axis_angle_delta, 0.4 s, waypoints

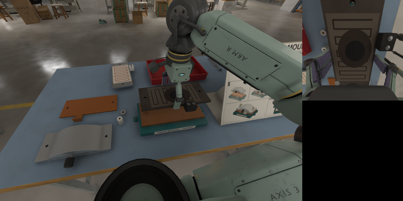R 522 -141 978, 0 1 -100, -100 1 0, 110. Base. Head -10 48. Camera 234 -14 1285, 66 -12 -74, -17 -98 0

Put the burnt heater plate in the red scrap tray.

position: 15.8 -2.3 1.7; rotation: -0.83 0.55 0.09 0.2; gripper: 9.8
base: 0.0 0.0 0.0
